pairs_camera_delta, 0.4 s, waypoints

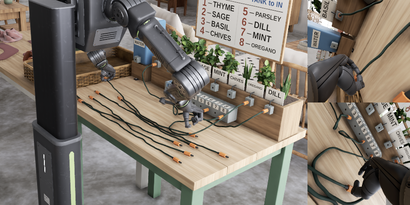R 159 100 1794, 13 96 25, 67 -27 69, 8, tips 14 24 90, 15 53 91, 6 36 62, -9 34 55, -18 33 50. L -239 -108 2213, -30 70 65, -77 22 -60, 0, tips 15 -31 90, 16 -46 91, 6 -38 52, -9 -36 46, -18 -35 42. Base. Camera 826, 4 -92 -39

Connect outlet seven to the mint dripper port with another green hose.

R: position x=-10 y=-5 z=+8 rotation rx=-7.0 ry=+3.2 rz=-7.1 grip=+1 thumb thumb_x=+0 thumb_y=+0 thumb_z=+1 index index_x=+0 index_y=+2 index_z=+1 middle middle_x=+0 middle_y=+0 middle_z=+1 ring ring_x=+0 ring_y=+0 ring_z=+0 little little_x=+0 little_y=+0 little_z=+0 | L: position x=+0 y=+0 z=+0 grip=+1 thumb thumb_x=+1 thumb_y=-11 thumb_z=-6 index index_x=+2 index_y=+10 index_z=-5 middle middle_x=+0 middle_y=+0 middle_z=+0 ring ring_x=+0 ring_y=+0 ring_z=+0 little little_x=+1 little_y=+1 little_z=+1 | base forward=+0 left=+0 turn_left=+0.0
